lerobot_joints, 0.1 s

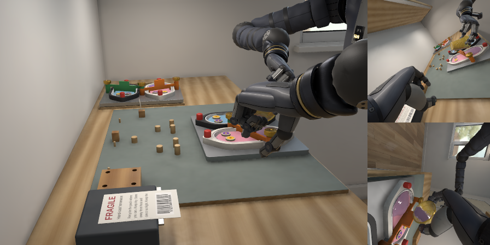R joints 69 34 -88 129 39 -39 -29, 412 79 115, 70 38 -61, -48 88 0, 54, tips 16 12 125, 23 81 126, 7 80 125, -10 43 56, -22 41 51. L joints 33 72 -26 87 128 -66 -67, 523 368 146, 19 -36 -91, -42 81 -41, 17, tips 15 -24 124, 15 -69 125, 6 -43 74, -10 -40 66, -21 -39 60. Torso joints 637. Base. Camera 683 869 360, -8 -94 -33, -99 10 -3
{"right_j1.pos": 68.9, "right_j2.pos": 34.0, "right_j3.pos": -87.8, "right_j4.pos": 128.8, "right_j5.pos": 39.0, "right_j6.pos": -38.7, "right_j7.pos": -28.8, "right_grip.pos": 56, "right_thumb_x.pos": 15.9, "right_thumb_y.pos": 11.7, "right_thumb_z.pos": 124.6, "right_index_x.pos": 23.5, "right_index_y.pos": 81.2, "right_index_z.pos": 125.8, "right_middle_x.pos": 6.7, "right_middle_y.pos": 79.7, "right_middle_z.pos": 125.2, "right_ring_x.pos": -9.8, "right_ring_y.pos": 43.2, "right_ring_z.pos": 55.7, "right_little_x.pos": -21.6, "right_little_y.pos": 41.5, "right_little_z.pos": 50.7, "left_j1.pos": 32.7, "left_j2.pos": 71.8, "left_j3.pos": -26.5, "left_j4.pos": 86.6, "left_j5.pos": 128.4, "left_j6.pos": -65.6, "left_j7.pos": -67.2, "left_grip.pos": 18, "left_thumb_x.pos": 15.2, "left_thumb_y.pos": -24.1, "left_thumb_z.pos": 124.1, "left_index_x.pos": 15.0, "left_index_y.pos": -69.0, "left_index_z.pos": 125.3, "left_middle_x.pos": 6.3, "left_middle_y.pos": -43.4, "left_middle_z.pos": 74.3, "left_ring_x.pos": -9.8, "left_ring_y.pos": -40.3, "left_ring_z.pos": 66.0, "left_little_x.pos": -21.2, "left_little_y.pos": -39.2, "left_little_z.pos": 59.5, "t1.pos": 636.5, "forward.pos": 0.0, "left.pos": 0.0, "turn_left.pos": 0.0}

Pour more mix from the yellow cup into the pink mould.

{"right_j1.pos": 73.5, "right_j2.pos": 32.4, "right_j3.pos": -88.7, "right_j4.pos": 126.4, "right_j5.pos": 47.9, "right_j6.pos": -39.3, "right_j7.pos": -29.5, "right_grip.pos": 41, "right_thumb_x.pos": 16.5, "right_thumb_y.pos": 22.4, "right_thumb_z.pos": 123.7, "right_index_x.pos": 22.9, "right_index_y.pos": 75.9, "right_index_z.pos": 125.6, "right_middle_x.pos": 6.3, "right_middle_y.pos": 74.1, "right_middle_z.pos": 123.8, "right_ring_x.pos": -10.0, "right_ring_y.pos": 43.4, "right_ring_z.pos": 55.5, "right_little_x.pos": -21.2, "right_little_y.pos": 41.5, "right_little_z.pos": 50.7, "left_j1.pos": 32.7, "left_j2.pos": 71.7, "left_j3.pos": -26.5, "left_j4.pos": 86.4, "left_j5.pos": 128.4, "left_j6.pos": -65.6, "left_j7.pos": -67.3, "left_grip.pos": 18, "left_thumb_x.pos": 15.1, "left_thumb_y.pos": -23.9, "left_thumb_z.pos": 124.1, "left_index_x.pos": 15.4, "left_index_y.pos": -68.6, "left_index_z.pos": 125.4, "left_middle_x.pos": 6.0, "left_middle_y.pos": -43.4, "left_middle_z.pos": 74.5, "left_ring_x.pos": -9.7, "left_ring_y.pos": -40.3, "left_ring_z.pos": 65.6, "left_little_x.pos": -20.6, "left_little_y.pos": -39.3, "left_little_z.pos": 59.5, "t1.pos": 636.6, "forward.pos": 0.0, "left.pos": 0.0, "turn_left.pos": 0.0}
